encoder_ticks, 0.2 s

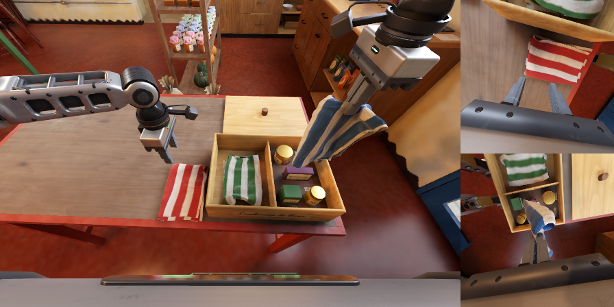R joints 124 57 -112 114 109 -89 -37, 388 -241 1117, 0 0 -100, 100 0 0, 3. L joints 81 46 -95 110 80 -81 -28, 407 174 939, 0 0 -100, -100 4 0, 47. Torso joints 477. Base. Head 0 54. Camera 113 0 1340, 58 0 -81, 0 -100 0
3458,2697,772,3348,3289,1035,1630,3,2973,2570,962,3295,2962,1124,1734,47,477,0,0,2048,2048,2666

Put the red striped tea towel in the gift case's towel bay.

3455,2674,782,3361,3297,1044,1667,2,2963,2559,959,3277,2959,1130,1729,47,477,0,0,2048,2048,2665
